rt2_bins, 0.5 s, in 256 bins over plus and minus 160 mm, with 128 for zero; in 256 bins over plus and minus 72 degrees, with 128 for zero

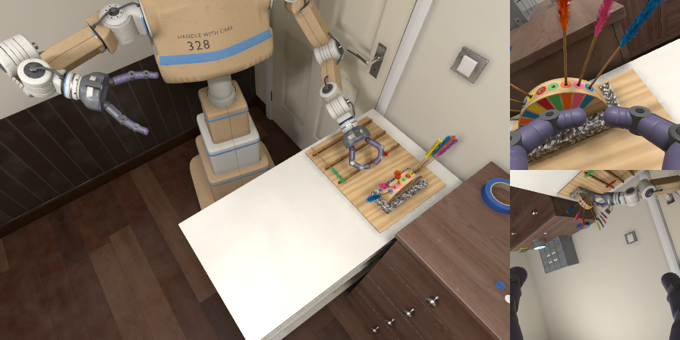R 404 -251 491, 28 88 -37, -85 41 33, 126, tips 0 -74 146, 0 74 147. L 588 372 126, 90 17 -39, 3 -94 -33, 14, tips 0 15 130, 0 -15 131. Base. Camera 1042 -173 1062, -52 15 -84, 33 94 -4

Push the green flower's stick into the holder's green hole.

0 128 128 128 128 128 128 0 128 128 128 128 128 128 70 85 100 107 180 143 226 128 128 128 128 128 128 128 128 128
